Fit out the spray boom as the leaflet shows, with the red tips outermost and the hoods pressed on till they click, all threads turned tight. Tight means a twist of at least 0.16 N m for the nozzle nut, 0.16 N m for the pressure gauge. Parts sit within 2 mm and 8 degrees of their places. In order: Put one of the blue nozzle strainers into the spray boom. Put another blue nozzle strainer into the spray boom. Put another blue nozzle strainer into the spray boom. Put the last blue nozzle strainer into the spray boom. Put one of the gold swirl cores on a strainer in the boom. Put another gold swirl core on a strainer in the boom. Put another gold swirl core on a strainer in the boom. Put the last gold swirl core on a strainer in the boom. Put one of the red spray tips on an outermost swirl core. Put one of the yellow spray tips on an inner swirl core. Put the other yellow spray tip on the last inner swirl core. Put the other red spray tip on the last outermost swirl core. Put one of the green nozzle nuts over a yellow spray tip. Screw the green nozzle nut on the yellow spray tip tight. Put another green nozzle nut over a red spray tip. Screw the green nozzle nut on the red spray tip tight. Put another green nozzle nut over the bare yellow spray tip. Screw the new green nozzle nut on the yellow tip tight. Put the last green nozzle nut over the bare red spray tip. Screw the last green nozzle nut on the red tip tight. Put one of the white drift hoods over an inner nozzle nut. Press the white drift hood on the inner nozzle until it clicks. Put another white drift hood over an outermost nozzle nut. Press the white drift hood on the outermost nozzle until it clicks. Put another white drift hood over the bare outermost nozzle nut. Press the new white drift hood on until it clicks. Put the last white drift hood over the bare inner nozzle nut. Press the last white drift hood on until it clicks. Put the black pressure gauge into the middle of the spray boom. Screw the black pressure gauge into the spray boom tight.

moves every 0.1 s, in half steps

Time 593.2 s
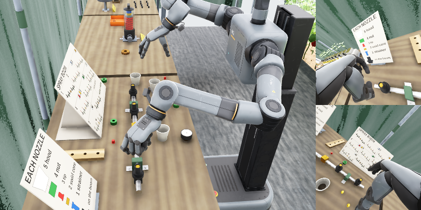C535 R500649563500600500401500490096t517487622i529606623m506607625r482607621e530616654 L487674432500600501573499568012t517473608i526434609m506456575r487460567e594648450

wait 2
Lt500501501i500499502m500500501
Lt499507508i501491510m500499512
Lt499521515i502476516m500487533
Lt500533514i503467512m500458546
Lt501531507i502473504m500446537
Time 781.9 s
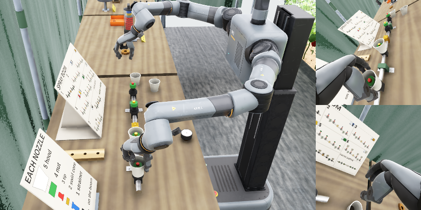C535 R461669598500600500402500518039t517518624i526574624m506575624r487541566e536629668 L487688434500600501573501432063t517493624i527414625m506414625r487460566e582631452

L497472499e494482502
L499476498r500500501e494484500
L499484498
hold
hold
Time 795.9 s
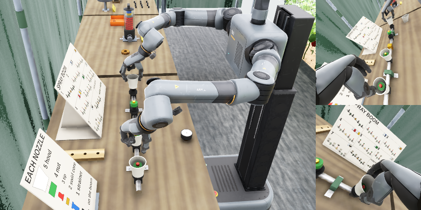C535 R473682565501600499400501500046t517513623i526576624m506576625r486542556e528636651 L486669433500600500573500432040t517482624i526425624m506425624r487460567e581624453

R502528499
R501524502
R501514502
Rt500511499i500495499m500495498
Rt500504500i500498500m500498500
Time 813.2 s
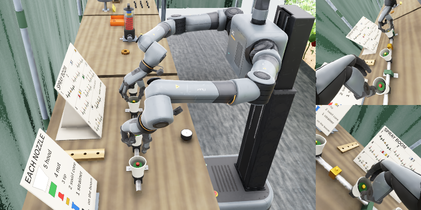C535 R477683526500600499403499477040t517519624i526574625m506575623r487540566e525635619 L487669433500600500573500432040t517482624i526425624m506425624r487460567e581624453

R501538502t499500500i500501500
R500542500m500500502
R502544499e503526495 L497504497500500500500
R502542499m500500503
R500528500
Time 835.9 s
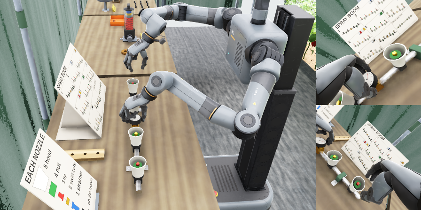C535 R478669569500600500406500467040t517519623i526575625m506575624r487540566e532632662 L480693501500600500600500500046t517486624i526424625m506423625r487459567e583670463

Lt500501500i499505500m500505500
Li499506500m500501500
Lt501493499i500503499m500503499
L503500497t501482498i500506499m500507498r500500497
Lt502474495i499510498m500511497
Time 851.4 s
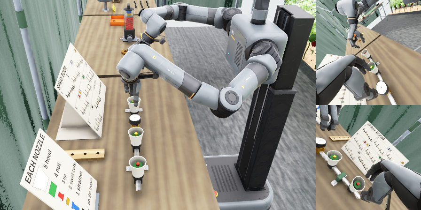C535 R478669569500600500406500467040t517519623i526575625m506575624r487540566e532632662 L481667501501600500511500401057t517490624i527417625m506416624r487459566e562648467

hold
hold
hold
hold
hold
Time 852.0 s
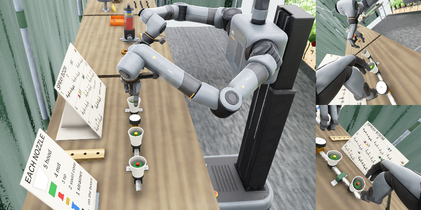C535 R478669569500600500406500467040t517519623i526575625m506575624r487540566e532632662 L481667500501600500511500401057t517490624i527417625m506416624r487459566e562648467

done
